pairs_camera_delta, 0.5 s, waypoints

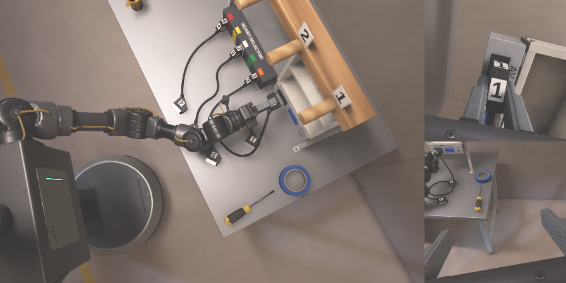R -163 512 679, 70 -41 59, 63 74 -23, 110. L 199 -129 1030, 90 -44 8, 1 -16 -99, 19. Base. Camera 1963, 1 -15 -99

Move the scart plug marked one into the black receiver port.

R: position x=+0 y=+0 z=+0 | L: position x=+13 y=-7 z=+1 rotation rx=+0.0 ry=+0.5 rz=-0.5 grip=-11
